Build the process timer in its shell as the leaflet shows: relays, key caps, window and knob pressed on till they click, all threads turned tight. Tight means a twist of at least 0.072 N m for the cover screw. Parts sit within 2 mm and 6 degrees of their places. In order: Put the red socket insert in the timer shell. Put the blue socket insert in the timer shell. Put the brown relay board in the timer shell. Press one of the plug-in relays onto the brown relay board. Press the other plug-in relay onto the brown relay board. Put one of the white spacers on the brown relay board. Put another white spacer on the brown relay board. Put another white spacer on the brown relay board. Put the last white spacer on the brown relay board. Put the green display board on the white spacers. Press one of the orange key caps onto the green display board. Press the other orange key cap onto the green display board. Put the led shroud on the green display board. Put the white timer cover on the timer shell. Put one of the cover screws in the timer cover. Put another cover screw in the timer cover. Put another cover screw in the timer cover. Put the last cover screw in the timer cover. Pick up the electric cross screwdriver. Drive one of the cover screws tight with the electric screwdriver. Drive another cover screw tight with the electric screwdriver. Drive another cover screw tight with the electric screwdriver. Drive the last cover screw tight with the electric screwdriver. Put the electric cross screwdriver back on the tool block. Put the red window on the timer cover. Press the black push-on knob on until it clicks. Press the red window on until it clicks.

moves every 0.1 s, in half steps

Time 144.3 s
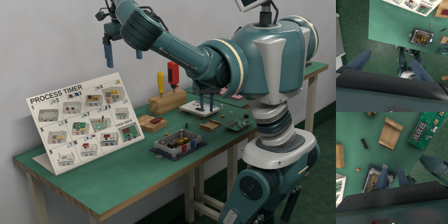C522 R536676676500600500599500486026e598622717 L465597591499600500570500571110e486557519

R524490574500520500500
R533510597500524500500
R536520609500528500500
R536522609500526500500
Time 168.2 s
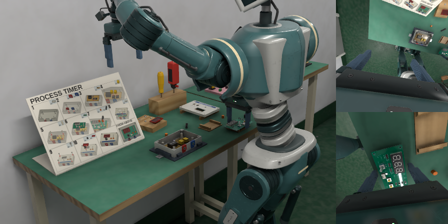C522 R571701690500600501429500571080e631614719 L465597591499600500570500571110e486557519

R500500500500500500460
R500500500500500500460
R500500500500500500490
R500500500500500500490
R500500500500500500490
hold
R500498500
R500490500
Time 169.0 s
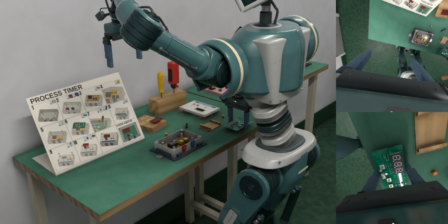C522 R571701690500600501429500571071e631614719 L465597591499600500570500571110e486557519

R497480499
R484468489
R465460477
R436468459
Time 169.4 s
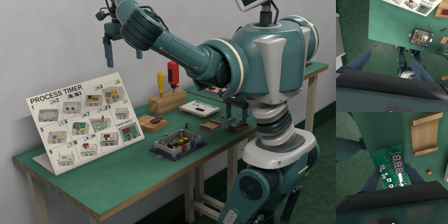C522 R567695687500600501430499571071e628613720 L465597591499600500570500571110e486557519

R414480447
R402488438e372518498
R400490435e371516487
R400488435e378516476
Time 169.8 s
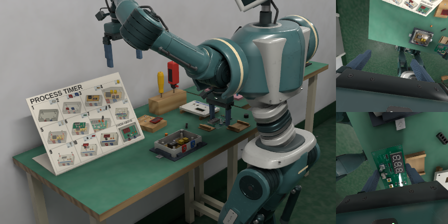C522 R547691675500600501430500571071e602616720 L465597591499600500570500571110e486556519

R400488435e383514466
R400490435
R401490436
R401490436
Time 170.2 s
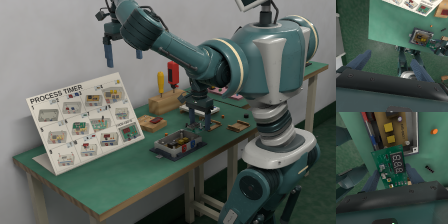C522 R525689661501600501430500571071e578619710 L465597591499600500570500571110e486556519

R402494438501498502500
R415504444
R433516454
R459522475
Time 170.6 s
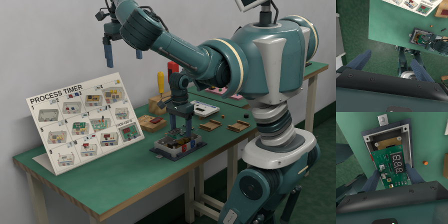C522 R506690648501600501429500570071e561622697 L465597591499600500570500571110e486556519

R484524493
R498516501
R501506502
hold
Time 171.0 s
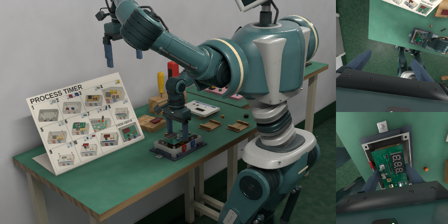C522 R504693648500600501429499570071e560624695 L465597591499600500570500571110e486557519

hold
hold
R500504500500502500500
R500506500
R502508499
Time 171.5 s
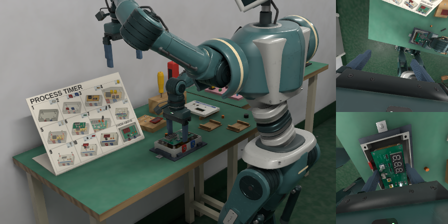C522 R504694648500600501430499571071e560624694 L465597591499600500570500571110e486557519

R500508500
R500508500
R500508500
R500508500
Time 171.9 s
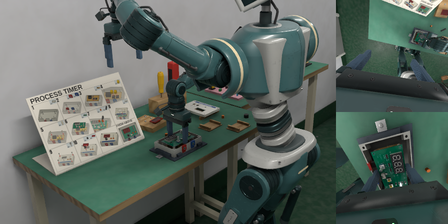C522 R504696648500600501430499571071e560625694 L465597591499600500570500571110e486557519

R500508500
R500508500
R500508500
hold
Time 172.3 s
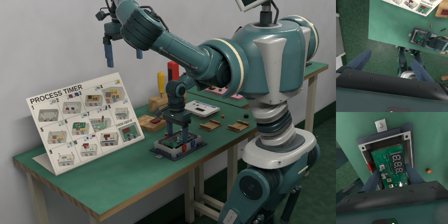C522 R504696648500600501430499571071e560626694 L465597591499600500570500571110e486556519

hold
hold
R500500500500500500500
hold
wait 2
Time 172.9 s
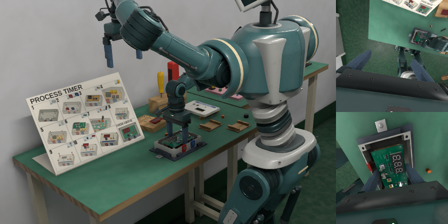C522 R504696648500600501430500571071e560626694 L465597591499600500570500571110e486557519

R500500500500500500510
R500500500500500500506
hold
hold
R500498500
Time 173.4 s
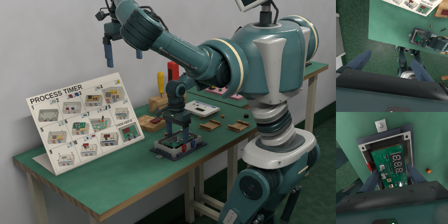C522 R504696648500600501430500571077e560626694 L465597591499600500570500571110e486557519

R500494500
R500484500
R503466501
R503456501
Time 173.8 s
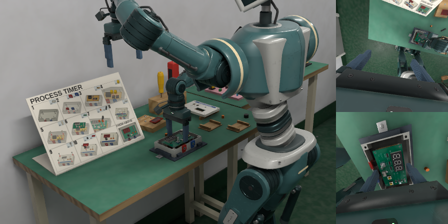C522 R505693648500600501430500571077e560624695 L465597591499600500570500571110e486557519

R500464500
R500478500
hold
hold
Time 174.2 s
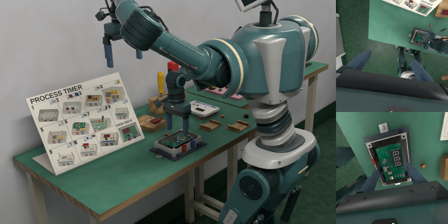C522 R505687648500600501430500571077e560621696 L465597591499600500570500571110e486557519

hold
R498488501500500500460
R498476501500504500460
R497472507500520500460
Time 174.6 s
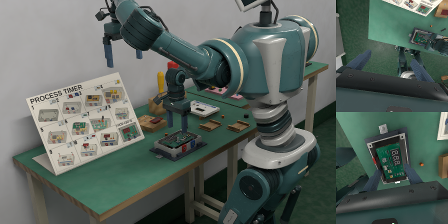C522 R504684648500600501432499573062e560620696 L465597591499600500570500571110e486557519

R493476516500540500464
R485486533500558500500
R479502546500568500500e511500510
R476512552500572500500
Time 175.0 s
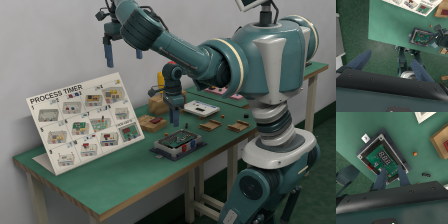C522 R501682656500600501470499595030e561620698 L465597591499600500570500571110e486556519

R475514555500574500500
R476514552500574500500
R476516552500574500500
R476520552500574500500
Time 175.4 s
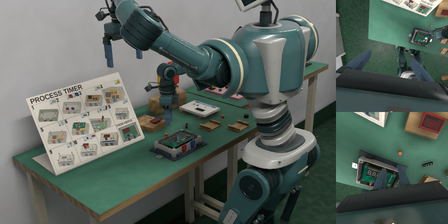C522 R496685667501600500526500597030e563622698 L465597591499600500570500571110e486556519

R478526548500572500500e502510496
R482530536501564502500
R487530522501552502500
R495524510501536502500
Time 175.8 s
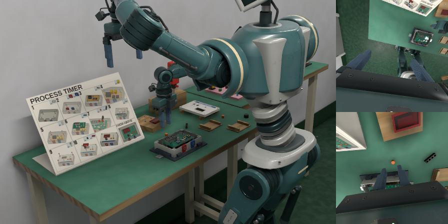C522 R492692674500600500565499576030e563626696 L465597591499600500570500571110e486556519

R499516503500522500500
R500508500498510501500
R499502498
hold
hold
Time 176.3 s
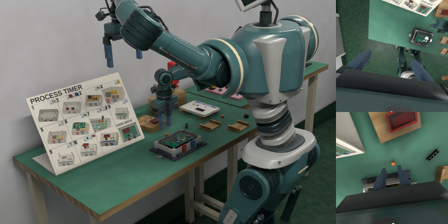C522 R492693674500600500570500571030e563627696 L465597591499600500570500571110e486556519

R499508503
R500518504
R501532506502500499500
R501540506
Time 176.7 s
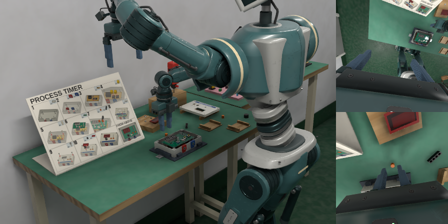C522 R492697675500600500570500571030e563629695 L465597591499600500570500571110e486556519

R501534502
R500524500
R500512500
hold
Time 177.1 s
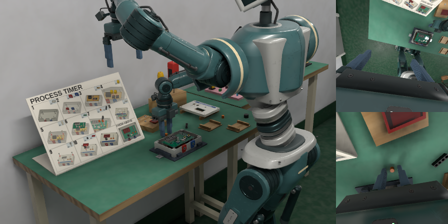C522 R493703676500600501570499571030e563631693 L465597591499600500570500571110e486556519

hold
R500500500500500500470
hold
hold
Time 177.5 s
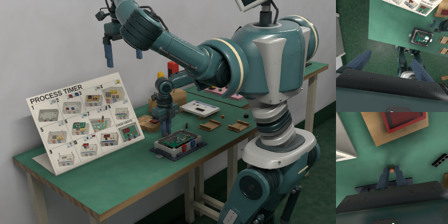C522 R493703676500600501570499571014e563631693 L465597591499600500570500571110e486556519

hold
hold
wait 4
R500494500
R500488500500498500500
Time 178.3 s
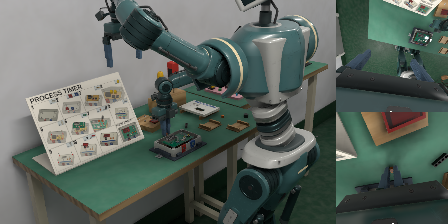C522 R493702675500600501570499571011e563631693 L465597591499600500570500571110e486556519

R500478500500486500500
R504470495500470500500e502478515
R513460483500450500500
R524456469500436500500
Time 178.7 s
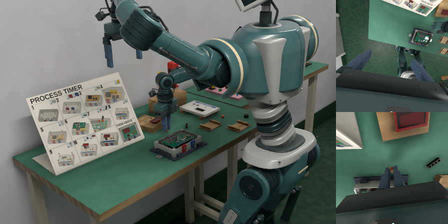C522 R494696674500600501553500585011e564627696 L465597591499600500570500571110e486557519

R533458459500428500500
R538464451500424500500
R541468447500422500500e504478514
R540474443499422498500e498478508
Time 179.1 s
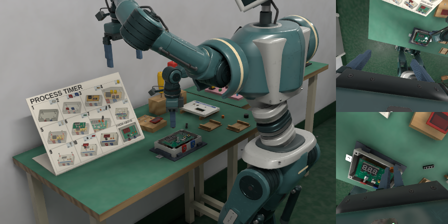C522 R501687663499600500499499600011e566623701 L465597591499600500570500571110e486556519

R542482442501424497500
R543492444500424500500
R536508455500432500500
R525522468500444500500
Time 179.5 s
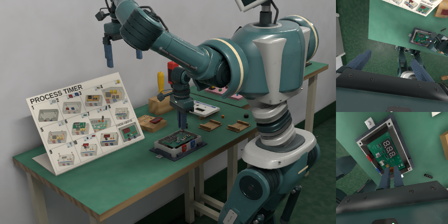C522 R510686652499600500446499584011e566621701 L465597591499600500570500571110e486556519

R512524481499460498500
R503518493500476500500
R500510500500488500500
R500504500
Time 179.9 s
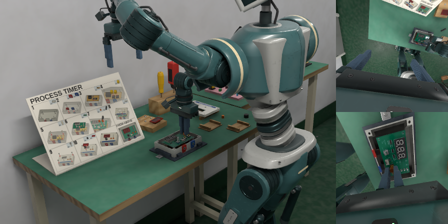C522 R512690650499600500429499570011e565623700 L465597591499600500570500571110e486556519

hold
hold
hold
R500504500
R498506501
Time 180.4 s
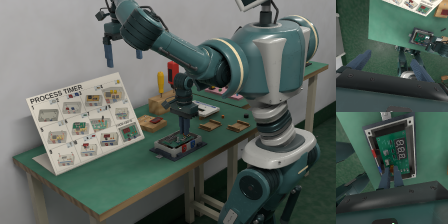C522 R512690650499600500429500570011e565623700 L465597591499600500570500571110e486556519

R497508499
R499508498
R502508499
R500506500
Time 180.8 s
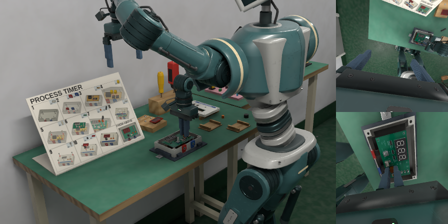C522 R511692649499600500429500570011e565624700 L465597591499600500570500571110e486556519

R500506500
R500508500
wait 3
R501512502
R501518502
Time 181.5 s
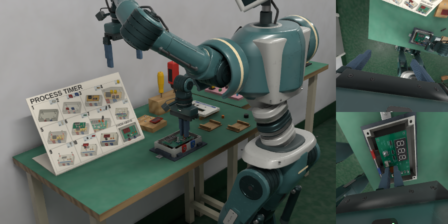C522 R511692650499600500429499570011e565624700 L466597591499600500570500571110e486556519

R500522500
R500526500
R500528500
hold
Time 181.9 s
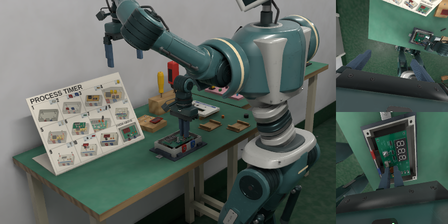C522 R511693649499600500429499570011e565624699 L466597591499600501570500571110e486556519

R501528502
hold
hold
R498502501
hold
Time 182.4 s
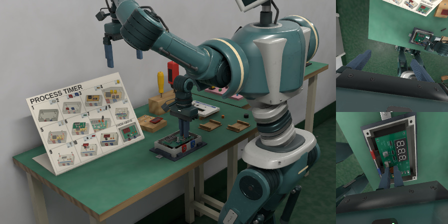C522 R511693649500600500429500570011e565624699 L465597591499600500570500571110e486557519

hold
hold
R500500500500500500500
hold
